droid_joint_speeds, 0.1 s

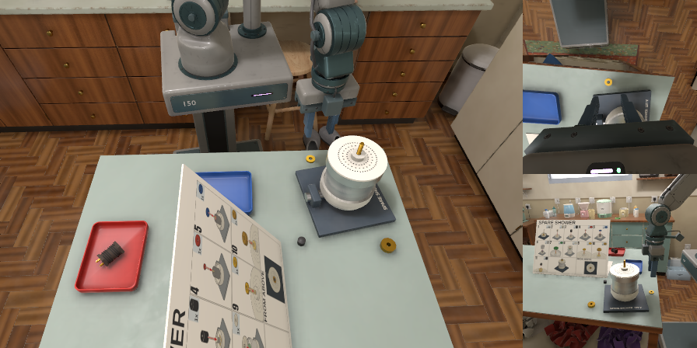R joints -66 23 -42 122 22 42 8, 411 207 110, 1 0 -100, -2 100 0, 39. Torso joints 526. Base. Camera 892 -24 627, -59 13 -80, 20 98 1

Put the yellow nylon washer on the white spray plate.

[0.37, 0.38, 0.43, 0.12, 0.44, -0.48, -0.38, 0.64, 0.000, 0.000, 0.000, 0.00]
